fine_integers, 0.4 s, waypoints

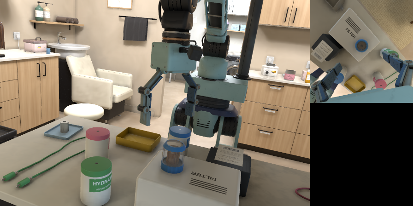R 667 -7 1063, 4 4 -100, 88 -48 1, 138. Base. Camera 1230 146 1275, -91 -31 -28, -35 93 9
66688,-695,106349,-26891,-15931,-826,13799,0,0,0

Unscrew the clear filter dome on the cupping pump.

69686,1493,105681,-26735,-16436,89,13800,8,-6,0
